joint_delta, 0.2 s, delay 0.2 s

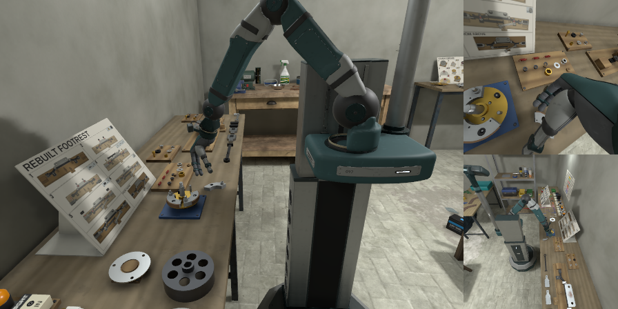R joints 108 33 117 12 39, -61 -471 79, 42 6 -90, -72 -58 -38, 60, tips 4 -20 118, 21 54 125, 4 55 125. Torso joints 699. Base. Camera 794 -277 508, -92 -8 -39, -7 100 -4

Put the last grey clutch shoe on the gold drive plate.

R509496545350254499t499501500i500500500m500500500 B500500500
